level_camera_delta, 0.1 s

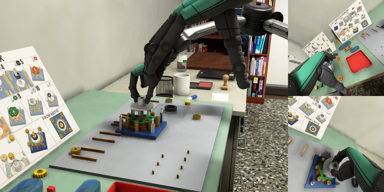R -3 296 978, -2 100 0, -80 -2 60, 19, tips 15 29 124, 24 64 125, 6 63 125, -10 43 56, -22 42 51. L 74 101 434, 0 100 0, 98 0 -22, 96, tips 15 12 123, 21 -106 124, 4 -106 125, -13 -107 122, -28 -104 102. Base. Camera 408, 0 28 96, 100 -1 0

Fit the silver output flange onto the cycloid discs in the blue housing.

R500506500500500500485t501518495i499491498m500492497r500500500l501499501 L500500500 B500500500
